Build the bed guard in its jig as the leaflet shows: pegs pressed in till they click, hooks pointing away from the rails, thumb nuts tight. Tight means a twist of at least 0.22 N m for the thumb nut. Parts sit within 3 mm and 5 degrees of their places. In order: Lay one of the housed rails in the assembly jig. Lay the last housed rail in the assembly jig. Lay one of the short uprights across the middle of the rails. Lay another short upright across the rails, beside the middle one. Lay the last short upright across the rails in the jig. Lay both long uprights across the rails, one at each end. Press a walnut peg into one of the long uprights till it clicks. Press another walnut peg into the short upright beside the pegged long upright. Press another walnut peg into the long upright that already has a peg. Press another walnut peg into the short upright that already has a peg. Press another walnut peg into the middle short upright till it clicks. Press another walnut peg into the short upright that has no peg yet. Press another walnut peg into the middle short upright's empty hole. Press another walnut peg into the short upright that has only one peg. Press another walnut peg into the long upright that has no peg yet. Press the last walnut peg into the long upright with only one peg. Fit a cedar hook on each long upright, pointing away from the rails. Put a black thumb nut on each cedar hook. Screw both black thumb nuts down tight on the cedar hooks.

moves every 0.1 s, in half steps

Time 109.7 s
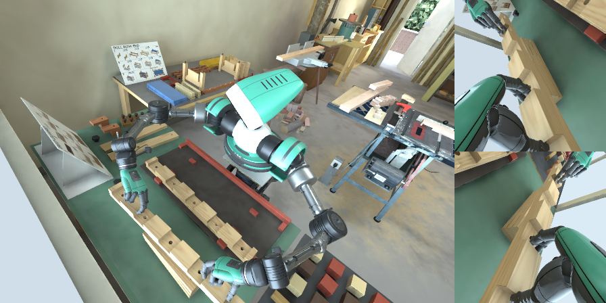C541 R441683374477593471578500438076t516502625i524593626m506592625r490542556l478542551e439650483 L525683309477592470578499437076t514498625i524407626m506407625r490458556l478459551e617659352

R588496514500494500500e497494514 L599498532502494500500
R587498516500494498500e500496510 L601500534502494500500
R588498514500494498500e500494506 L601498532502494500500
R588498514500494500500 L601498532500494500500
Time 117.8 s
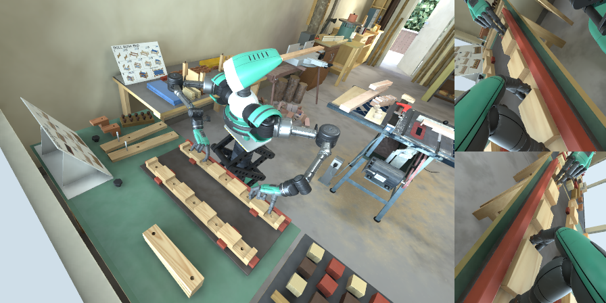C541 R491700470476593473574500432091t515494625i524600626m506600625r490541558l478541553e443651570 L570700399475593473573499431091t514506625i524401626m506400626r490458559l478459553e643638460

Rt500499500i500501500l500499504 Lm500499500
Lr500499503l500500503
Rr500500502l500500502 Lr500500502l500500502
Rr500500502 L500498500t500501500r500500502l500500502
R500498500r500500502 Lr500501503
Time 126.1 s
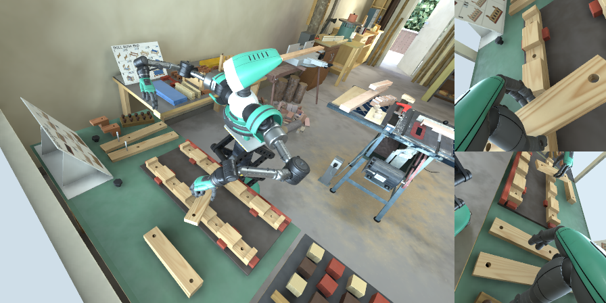C541 R416670537500600498553499415093t515493624i524601626m506601625r490540566l479539560e453646614 L505689393508599491594489466052t515488624i524422626m506422625r490457556l478458551e599657415

L525498569500540496500
L525498569502540496500
L525502565502536496500
L524508557502532496500
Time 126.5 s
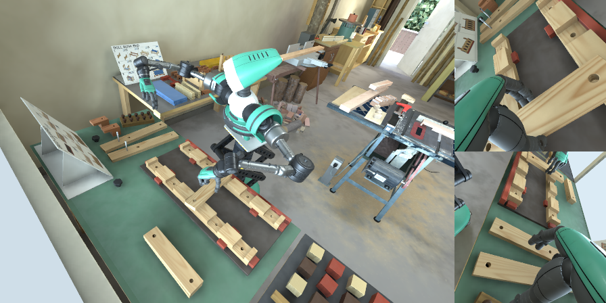C541 R416670537500600498553499415093t515493624i524601626m506601625r490540566l479539560e453646614 L510689407508599489581487442052t515488624i524422626m506422625r490457556l478458551e603654416

L518510545500526498500
L511512528502516498500
L505510514502508498500
hold
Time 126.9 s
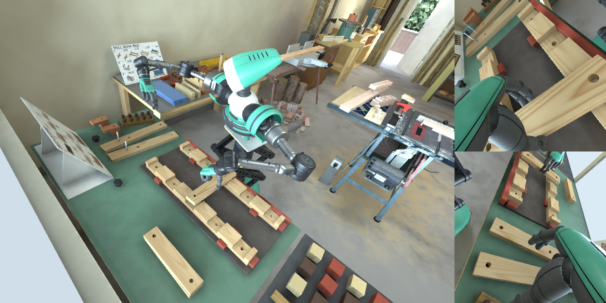C541 R416670537500600498553499415093t515493624i524601626m506601625r490540566l479539560e453646614 L513692414509599488572486432052t515488624i524422626m506422625r490457556l478458551e604653416

hold
hold
L496504498
L494510498500498500500
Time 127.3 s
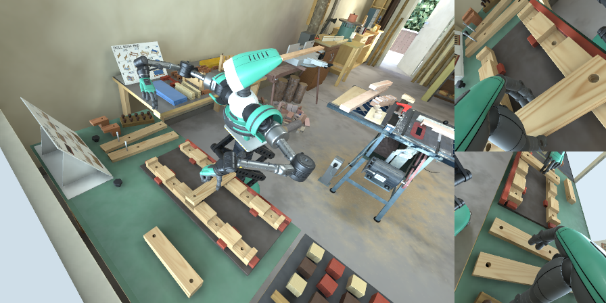C541 R416670537500600498553499415093t515493624i524601626m506601625r490540566l479539560e453646614 L512693414509599489572486432052t515488624i524422626m506422625r490457556l478458551e604654416

L496514498
L498514498
L500512500
L500506502
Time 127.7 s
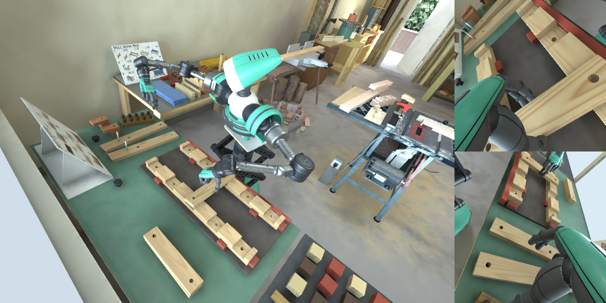C541 R416670537500600498553499415093t515493624i524601626m506601625r490540566l479539560e453646614 L512696413509599489572486432052t515488624i524422626m506422625r490457556l478458551e603654416

L498502504
L496500506502500502500
L498502502508500506500
L500502500511500512500
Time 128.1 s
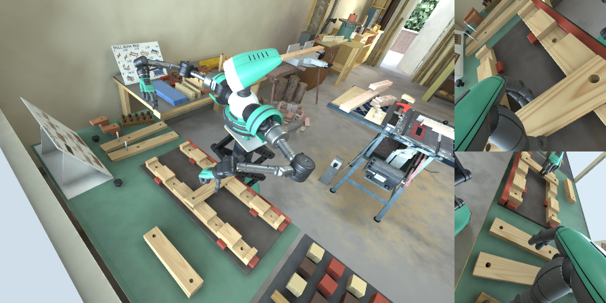C541 R416670536500600498553499415093t515493624i524601626m506601625r490540566l479539560e453646614 L512696414506599492573490432052t515489624i524422625m506422625r490457556l478458551e604654416

L504506498513500515500
L504510498511500512500t501473496i498513498
L504514500
L502514500
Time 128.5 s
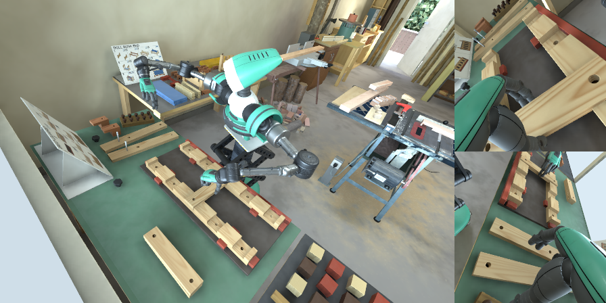C541 R416670537500600498553499415093t515493624i524601626m506601625r490540566l479539560e453646614 L512699414499600498573499431052t515489624i523422625m506422625r490457556l478458551e607650418

L504512502t502472495
L504508502
hold
hold
L502502502
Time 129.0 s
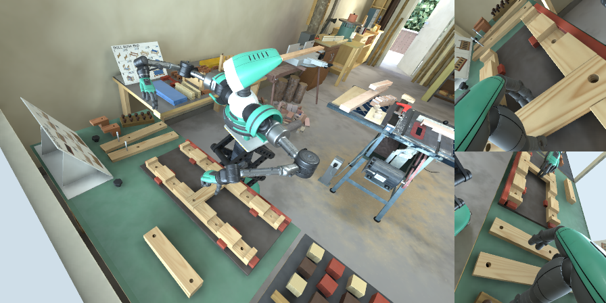C541 R416670537500600498553499415093t515493624i524601626m506601625r490540566l479539560e453646614 L512700414499600498573500432052t515489624i523422625m506422625r490457556l478458551e608649418

hold
Lt502479497i500510498m500509498
Lt501493500i500503500m500503500
Lt500501500i500499500m500499500
Lt500501500i500499500m500499500
Lt500501500i500498500m500498500
Lt500502500i500498500m500498500
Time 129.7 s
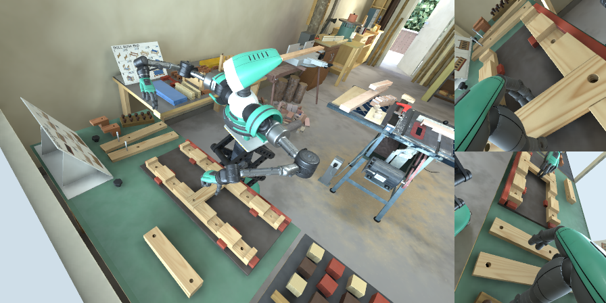C541 R416670537500600498553499415093t515493624i524601626m506601625r490540566l479539560e453646614 L512700414499600498573499431056t515491624i523420625m506420625r490457556l478458551e608649418

Lt500505500i500493500m500493500r500501501l500501501
Lt500505500i500492500m500492500r500501502l500500503
Lt500502500i500494500m500494500r500502506l500501504
Lr500501504l501502506
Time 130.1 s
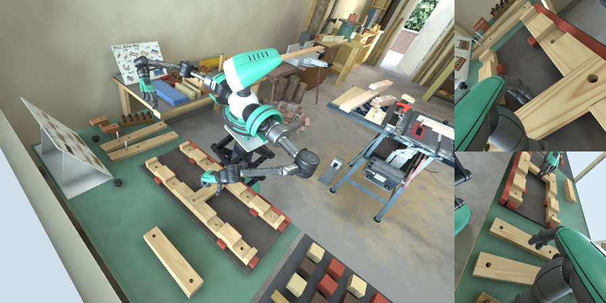C541 R416670537500600498553499415093t515493624i524601626m506601625r490540566l479539560e453646614 L512700414499600498573499431068t515496625i523413626m506413625r490458558l478458554e608649418

Lr500502506
Lr500501505l500501502
Lr500501503l500500502
L500498500r500500502
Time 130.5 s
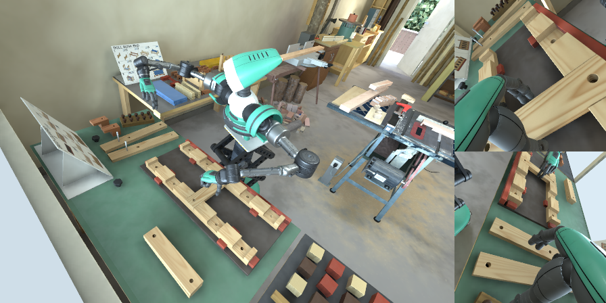C541 R416670537500600498553499415093t515493624i524601626m506601625r490540566l479539560e453646614 L512700414499600498573499431068t515495624i523412626m506412625r490460565l478460558e608649418

L500496500
L500488500
L500480498l501501501
L498466492500496500500
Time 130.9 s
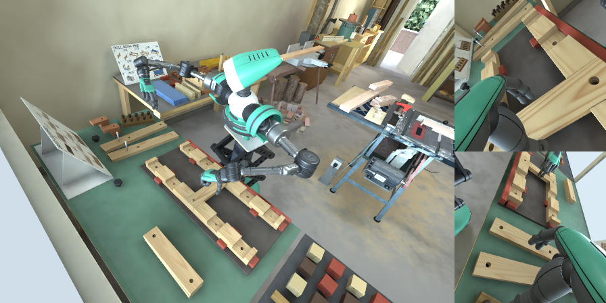C541 R416670537500600498553499415093t515493624i524601626m506601625r490540566l479539560e453646614 L512698414499600498573499432068t515495624i523412626m506412625r490460566l479461560e608649418

L495458484500490500500
L487462467500480500500
L480478451500472500500
L477490439500466500500
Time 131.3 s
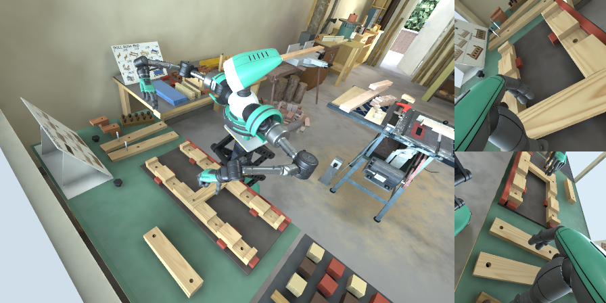C541 R416670537500600498553499415093t515493624i524601626m506601625r490540566l479539560e453646614 L509691406499600498583499444068t515495624i523412626m506412625r490460566l479461560e606651418

L475496433500464500500
L475498433500462500500
L473498433498460500500
L473496433498460502500e474516491
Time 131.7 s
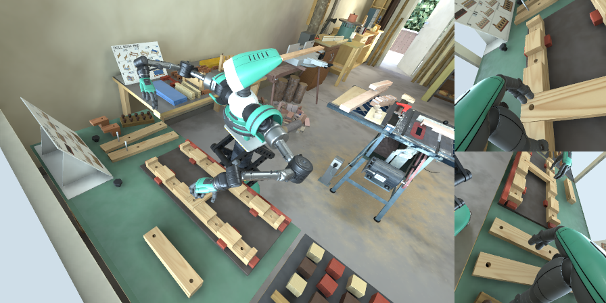C541 R416670537500600498553499415093t515493624i524601626m506601625r490540566l479539560e453646614 L504691392500600498595499468068t515495624i523412626m506412625r490460566l479461560e602656416

L473496431498462502500e472512491
L475498431498462500500e468516491
L473498433498460500500
L473498433498460500500
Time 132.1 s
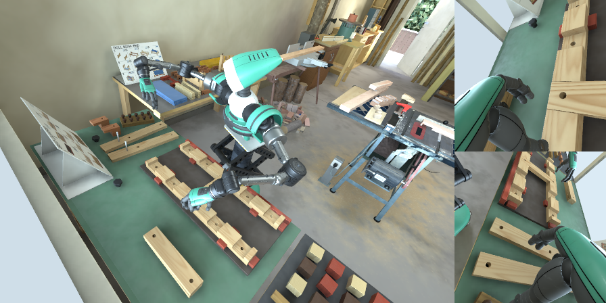C541 R416670537500600498553499415093t515493624i524601626m506601625r490540566l479539560e453646614 L499690378500600498600500496068t515495624i523412626m506412625r490460566l479461560e595660414

L473498431498462502500
L475498431498462500500
L473498431498460500500
L473496433496460500500
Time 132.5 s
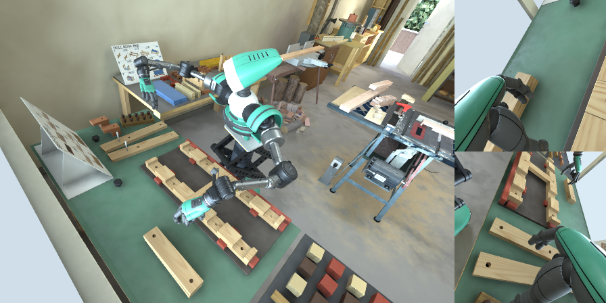C541 R416670537500600498553499415093t515493624i524601626m506601625r490540566l479539560e453646614 L494690364501600499597500523068t515495624i523412626m506412625r490460566l479461560e586663412

L473498433496462500500
L475498431498462500500
L473498431498460500500
L473496431496460500500
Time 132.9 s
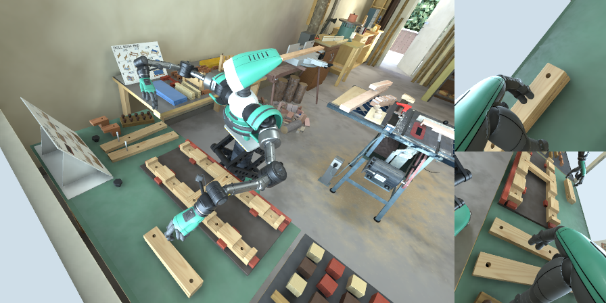C541 R416670537500600498553499415093t515493624i524601626m506601625r490540566l479539560e453646614 L489690350501600499587500549068t515495624i523412626m506412625r490460566l479461560e574664411

L473496433496462500500
L475496435498462500500
L477498439498464500500
L482496451496472500500
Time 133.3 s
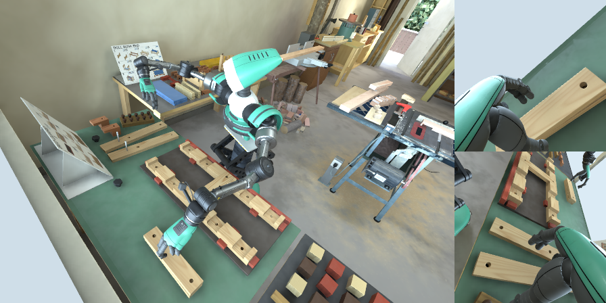C541 R416670537500600498553499415093t515493624i524601626m506601625r490540566l479539560e453646614 L484689339501600499574499568068t515495624i523412626m506412625r490460566l479461560e560660413

L487498467496482500500
L495498484
L498498494
hold
hold
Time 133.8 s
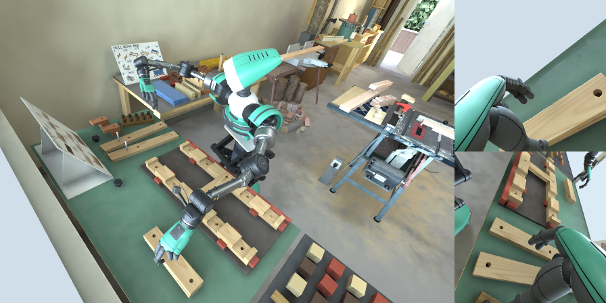C541 R416670537500600498553499415093t515493624i524601626m506601625r490540566l479539560e453646614 L483689334501600498568500573068t515495624i523412626m506412625r490460566l479461560e554657414

L502514500
L502528500
L502542498
L502546498
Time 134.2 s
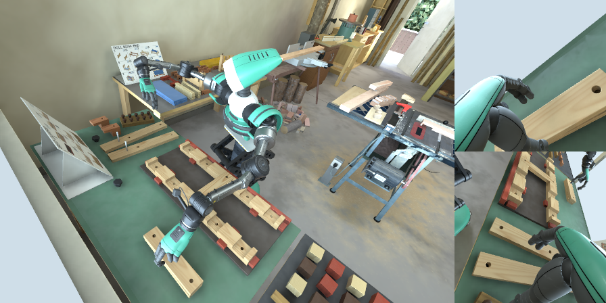C541 R416670537500600498553499415093t515493624i524601626m506601625r490540566l479539560e453646614 L483694334502600498568501573068t515495624i523412626m506412625r490460566l479461560e555660414

L502544500
L502534500t500498500i500502500m500503500
L502526500t500492500i500508500m500508500
L500520500t500489500i500511500m500511500
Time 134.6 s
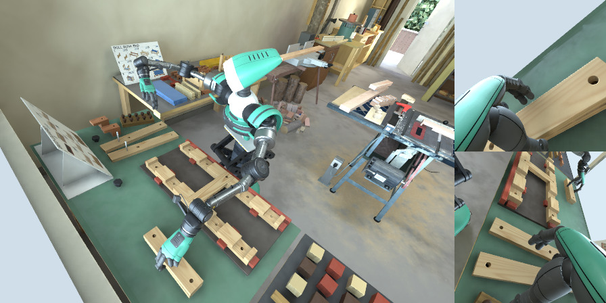C541 R416670536500600498553499415093t515493624i524601626m506601625r490540566l479539560e453646614 L483701334502600498568501573066t515494624i523413626m506414625r490460566l479461560e555663414

L500510500t501496500i500501500m500502500
Lt501483498i500506499m500507498r500500498l500499498
Lt503468493i499514498m500514496r500500497l501500497
Lt503460489i499520497m499519495l501500497
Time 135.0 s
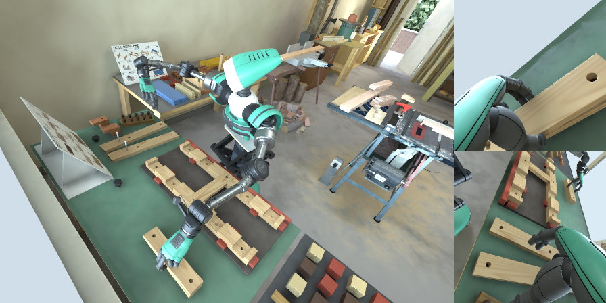C541 R416670537500600498553499415093t515493624i524601626m506601625r490540566l479539560e453646614 L483703334502600498568501573052t515486624i524419625m506420625r490460564l479461558e555664414

Lm499519495r500500497l501500497
Lt503460488i498522496m499522494r500500497
L500498500t503464490i498520496m500520495l500500498
L502492500500502500500t503468492i499518497m500518496r500500497l500500498
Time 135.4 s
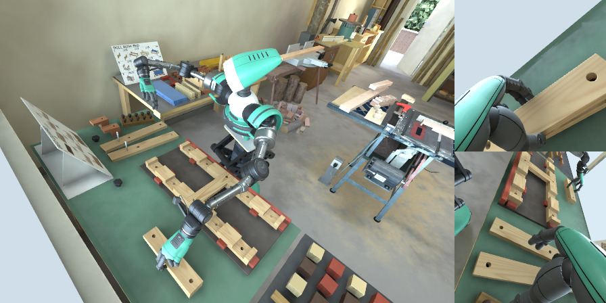C541 R416670537500600498553499415093t515493624i524601626m506601625r490540566l479539560e453646614 L483703334502600498568501573051t515486624i523420625m506420625r490460561l479461555e555664414

L504482502t502472494i499515498m500515497l500500498
L512470510500508500500t501476495i499512498m499513497r500499497l500499498
L521462521500516500500t501480497i499511499m499511498l500499498
L533464533500526498500t501482497i499510499m499510498e563498489
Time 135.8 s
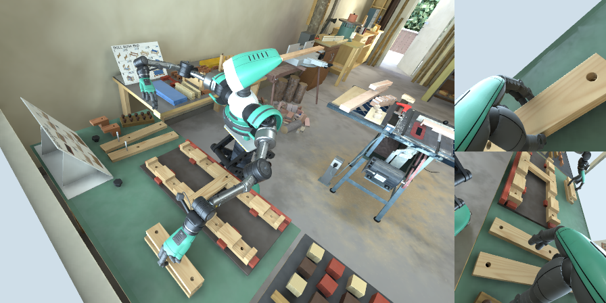C541 R415670536500600498553499415093t515493624i524601626m506601625r490540566l479539560e453646614 L485698336502600498572500569052t515486624i524420625m506420625r490460558l479460553e560664413

L542468542500534496500t501483498i499509499r500499499l500499499
L548474548500538496500t501480497i499510499m500511498l500499499
L548476548502540496500t502475495i499513498m500514497r499499499
L548478548502540496500t502470494i499515498m500515496r499499499l500499499
